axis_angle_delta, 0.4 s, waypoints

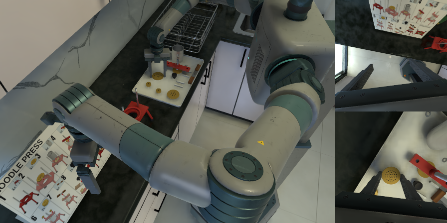R 513 -353 875, 0 0 -100, -99 -11 0, 65. L 600 411 1230, 0 0 -100, 0 -100 0, 128. Camera 397 749 1891, 3 -64 -77, -100 -6 0

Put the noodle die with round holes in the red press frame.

right position: 0.7 2.9 8.1; rotation: 0.19 0.94 0.28 0.1; gripper: 6.3
left position: 0.0 0.0 0.0; rotation: 1.00 -0.03 0.07 0.1
